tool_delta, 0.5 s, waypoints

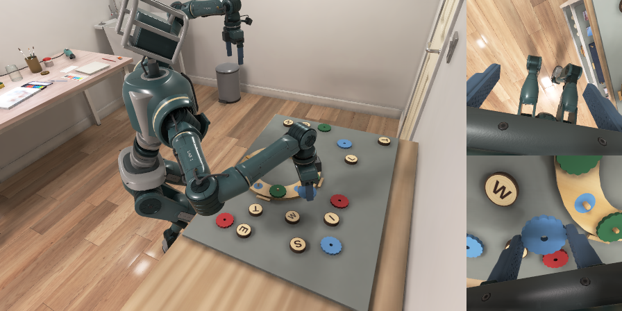R 185 671 666, 15 99 1, -6 0 100, 56. L -25 466 1290, 0 100 0, 40 0 -92, 110. Base. Camera 760, -4 62 79, 100 7 0

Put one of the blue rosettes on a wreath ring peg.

R507568501498501495496 L500500500 B500500500
